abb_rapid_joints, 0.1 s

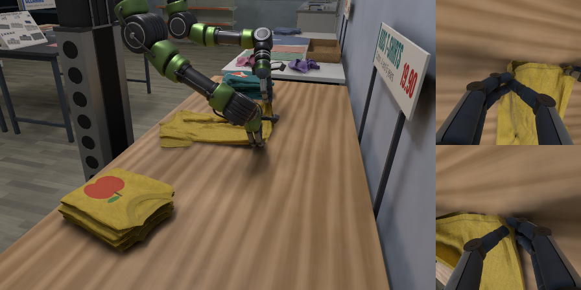R joints 7 22 43 68 -80 55, 580 -118 26, 17 43 -89, 4 -90 -43, 0, tips 0 -3 144, 12 4 147, -12 5 148. L joints -3 9 81 50 -79 82, 564 91 101, 22 -16 -96, -3 -99 16, 0, tips 0 7 145, 12 -3 147, -12 -2 147. Torso joints 768. Base. Camera 735 -1096 504, -26 85 -45, 95 30 0
T_ROB_R: MoveAbsJ [7.1,21.5,43.1,68.3,-80.4,55.4], vmax, fine, tool0;
T_ROB_R: g_MoveTo 0.0;
T_ROB_R: Set_thumb [0.0,-3.1,144.2];
T_ROB_R: Set_index [11.5,4.4,146.8];
T_ROB_R: Set_middle [-11.5,5.4,148.3];
T_ROB_L: MoveAbsJ [-3.1,8.6,81.2,49.9,-78.8,82.3], vmax, fine, tool0;
T_ROB_L: g_MoveTo 0.0;
T_ROB_L: Set_thumb [0.0,6.9,144.9];
T_ROB_L: Set_index [11.5,-3.1,146.7];
T_ROB_L: Set_middle [-11.5,-1.8,146.6];
Set_torso [767.7];
Set_base [0.0,0.0,0.0];

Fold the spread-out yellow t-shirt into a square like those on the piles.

T_ROB_R: MoveAbsJ [7.1,21.6,43.0,68.3,-80.4,55.4], vmax, fine, tool0;
T_ROB_R: Set_thumb [0.0,27.4,122.2];
T_ROB_R: Set_index [11.5,-22.6,130.1];
T_ROB_R: Set_middle [-11.5,-25.8,129.7];
T_ROB_L: MoveAbsJ [-1.6,8.2,81.9,50.8,-80.0,81.6], vmax, fine, tool0;
T_ROB_L: g_MoveTo 0.3;
T_ROB_L: Set_thumb [0.0,-25.2,122.6];
T_ROB_L: Set_index [11.5,23.4,130.2];
T_ROB_L: Set_middle [-11.5,24.7,130.0];
Set_base [-0.2,0.0,0.0];
